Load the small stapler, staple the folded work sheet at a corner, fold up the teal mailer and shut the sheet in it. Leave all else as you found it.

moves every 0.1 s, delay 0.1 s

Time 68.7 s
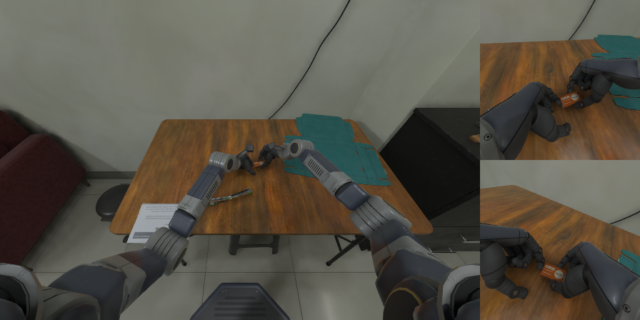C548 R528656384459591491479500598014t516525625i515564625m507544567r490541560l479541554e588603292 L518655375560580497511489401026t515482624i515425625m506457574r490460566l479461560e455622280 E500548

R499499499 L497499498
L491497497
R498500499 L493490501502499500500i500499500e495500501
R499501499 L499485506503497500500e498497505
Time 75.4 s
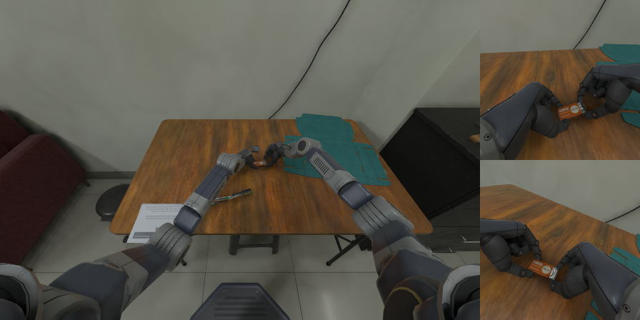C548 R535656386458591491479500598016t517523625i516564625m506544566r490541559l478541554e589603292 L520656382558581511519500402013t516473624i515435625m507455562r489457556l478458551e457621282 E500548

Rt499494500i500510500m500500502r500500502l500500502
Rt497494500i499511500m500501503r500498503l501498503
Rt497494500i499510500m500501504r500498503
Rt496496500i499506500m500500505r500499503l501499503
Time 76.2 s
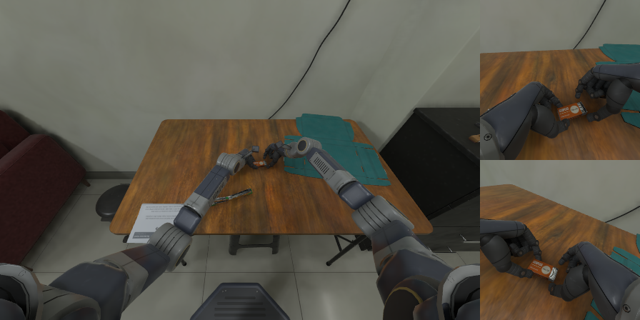C548 R535656386458591491479500598027t516518624i515576625m506543574r490540565l479539559e589603292 L520656382558581511519500402013t516473624i515435625m507455562r489457556l478458551e457621282 E500548

Rr500500497l501500497
Rt499504499i500498500m500500497r500500497l501500498
Rt498497501i499502501m500500502r500500502l500499503
Rt498496501r500500502
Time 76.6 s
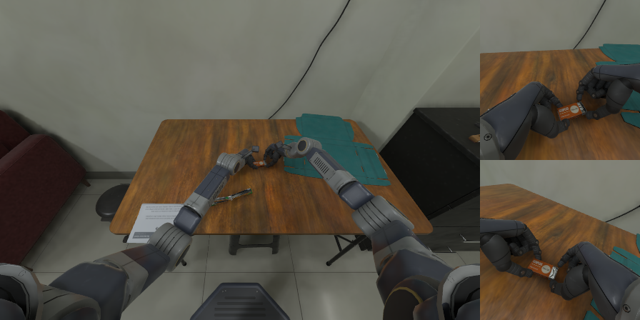C548 R535656386459591491479500598018t517524624i516571625m506543570r490540562l479539557e589603292 L520656382558581511519500402013t516473624i515435625m507455562r489457556l478458551e457621282 E500548

R502494499501500498500t497495501i499503501l500500503
R507484500501499494500t498495501m500500502r500500502
R510477501502498493500t499498500
R511475501502498493500t500501500e510484505
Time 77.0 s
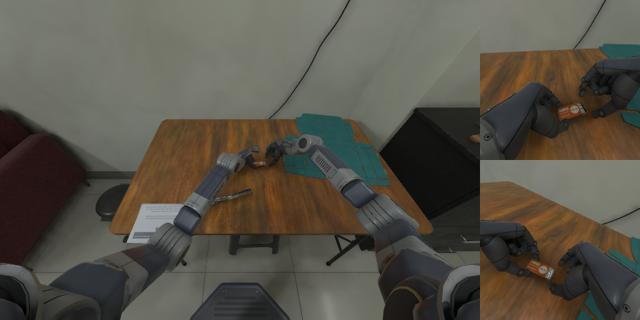C548 R538650386465593492478500597025t514519625i515574626m506543574r490540565l479539560e591600292 L520656382558581511519500402013t516473624i515435625m507455562r489457556l478458551e457621282 E500548

R508482500501499494500t501502500
hold
hold
hold
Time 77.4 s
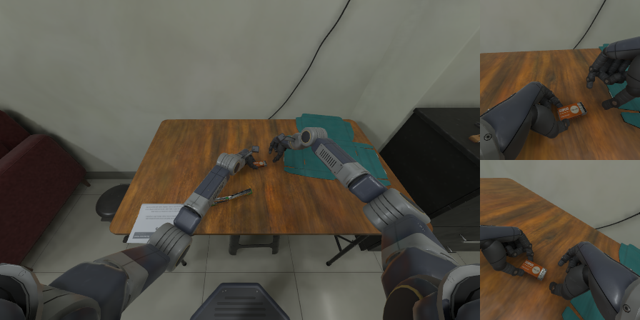C548 R541646387470595493477500597023t515520625i515574626m506543574r490540566l479539560e593597293 L520656382558581511519500402013t516473624i515435625m507455562r489457556l478458551e457621282 E500548

R499499499
hold
R499499499
R498498499
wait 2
R499497499 L500497499
R500484497501500500500 L500485499
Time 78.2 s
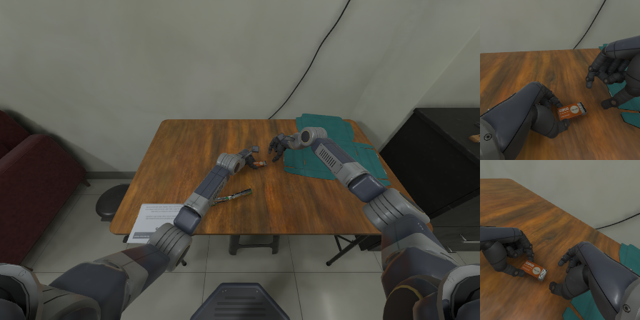C548 R540646387470595493477500597023t515521625i515574626m506543574r490540566l479539560e593597293 L520656382558581511519500402013t516473624i515435625m507455562r489457556l478458551e457621282 E500548

R504470492 L502471497499499499500
R513468478502501498500 L507470489496494497500
R521474464504502496500e531500472 L514478482492489496500
R526480456505502496500e532504463 L518487479489487496500t501485496i503516495
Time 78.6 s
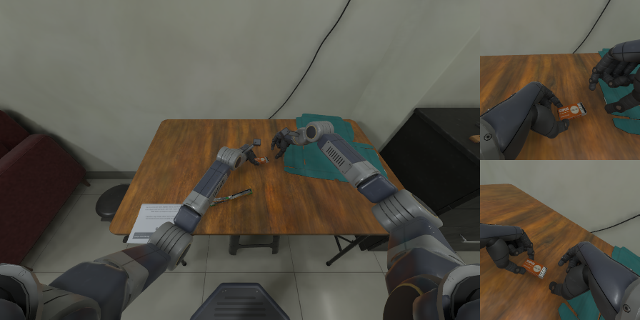C548 R545635380472596496478498598023t515521625i515574626m506543574r490540566l479539560e603595285 L523646379559580511525495403013t515473624i515435625m507455562r489457556l478458551e459621282 E500548

R528482455504502496500e528507458 L519492479489486496500t501482495i503519494
R527484455504502496500e523507457 L518496478489486495500t501487497i502514496
R526485455504502496500e519506455 L517496478489487495500
R526484454504502495500e516505454 L517495478489487495500
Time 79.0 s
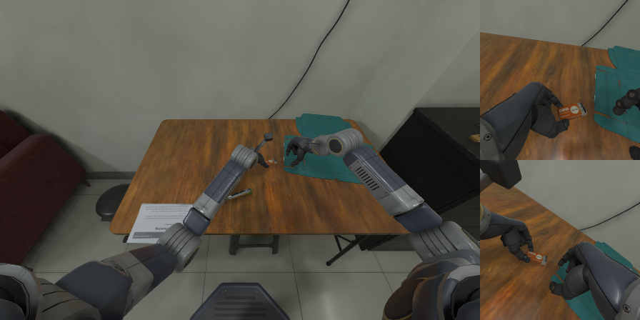C548 R555628364477597503481492598023t515521625i515574626m506543574r490540566l479539560e612598271 L530643371562578510541479412013t515473624i515435625m507455562r489457556l478458551e464621281 E500548

R527484454504502495500e512505453 L518495479490486495500
R527484455504502496500e509504451 L518496478489486495500
R525485457504501496500e505502451 L518496478489487495500
R522487463503501496500e502500457 L518496479489487495500
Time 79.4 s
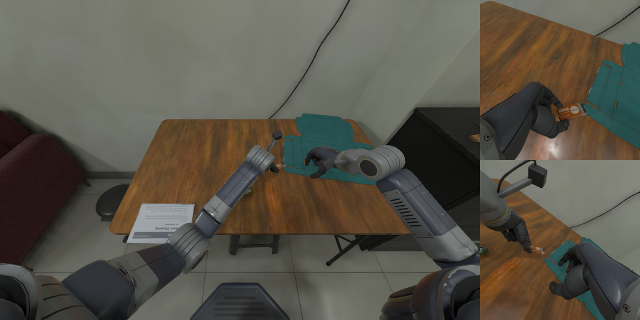C548 R568620344484598512484486598023t515521625i515574626m506543574r490540566l479539560e617600249 L538641362565575511557461427013t515473624i515435625m507455562r489457556l478458551e470619281 E500548

R517490470502501497500 L517496479489487495500
R509495483 L517496478489487495500
R502498495500500499500 L517496478489486495500
L517496479489486496500
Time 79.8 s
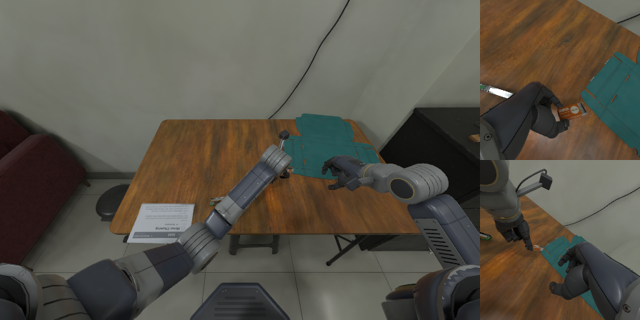C548 R575616332488598516485483597023t515521625i515574626m506543574r490540566l479539560e617601234 L547639353569572513566446447013t515473624i515435625m507455562r489457556l478458551e477617281 E500548

R499499500500500500500 L518495479489487495500
L517496479489488494500
L514498481489488493500
L509502486489490490500
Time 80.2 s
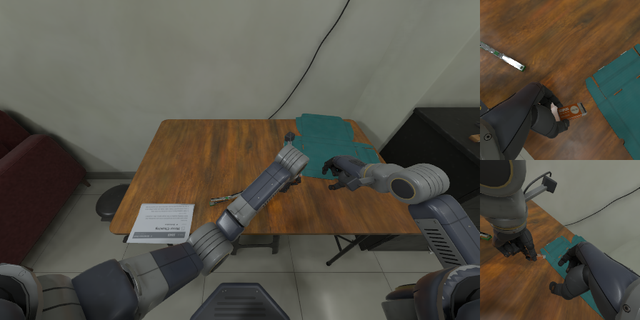C548 R576616332488598516485483597023t515521625i515574626m506543574r490540566l479539560e617601234 L556637343572568516569433475013t515473624i515435625m507455562r489457556l478458551e485613279 E500548

R499500499 L504506492491493487500
L500509496492495485500
L498509499492496484500
L497510500492496484500
